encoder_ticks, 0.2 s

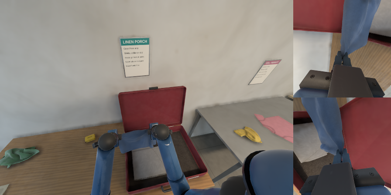R joints -13 3 134 -3 -100 -77, 501 -130 375, 59 9 -81, 81 -4 58, 8. L joints -20 5 132 -11 -102 -77, 505 105 374, 58 -1 -81, -81 1 -58, 8. Torso joints 806. Base. Head -12 38. Camera 115 -20 985, 77 -16 -62, -21 -98 0
1898,2077,3573,2015,907,1168,8,1822,2100,3545,1922,892,1175,8,806,0,0,2048,1912,2480

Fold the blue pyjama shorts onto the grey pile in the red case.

1893,2078,3572,2010,907,1170,8,1826,2099,3546,1924,894,1173,7,806,0,-39,2049,1913,2480
